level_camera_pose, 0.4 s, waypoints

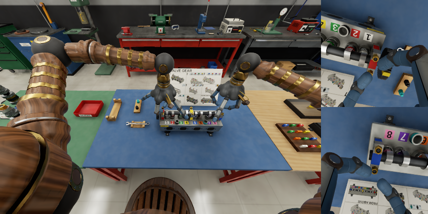R 382 506 454, 0 100 0, -80 0 60, 21, tips 0 -20 163, 145 0 158, 0 20 163, -146 0 158. L 15 491 418, 0 100 0, -49 0 -87, 21, tips 0 21 163, 144 0 159, 0 -20 163, -146 0 158. Base. Head 10 48. Camera 689, 0 75 66, 100 0 0
R596626363500600500420500560021t500500500i500500500m500500500r500500500 L504623354500600500451500413021t500500500i500500500m500500500r500500500 B500500500 E500500

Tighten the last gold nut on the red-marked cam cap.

Rr501500500 L503628353500600500438500421021i502500499r501500501
